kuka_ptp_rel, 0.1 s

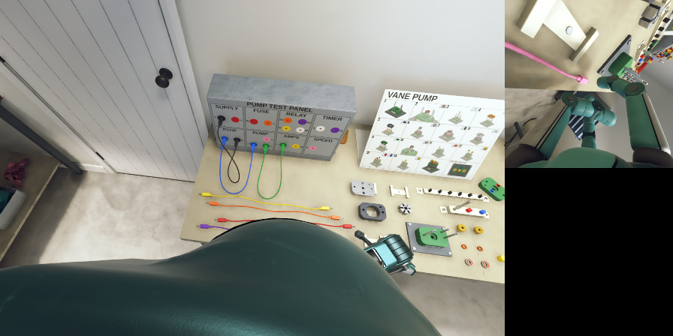R joints 49 8 84 -2 -82 13, 367 -378 884, 36 -68 -64, 30 -57 77, 35, tips 0 30 107, 20 12 152, -20 12 152. Torso joints 811. Base. Head 18 61. Camera 93 21 1688, 47 16 -87, 32 -95 0

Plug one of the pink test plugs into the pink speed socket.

PTP_REL {A1 0.05, A2 0.14, A3 -0.77, A4 -0.03, A5 0.62, A6 0.24}
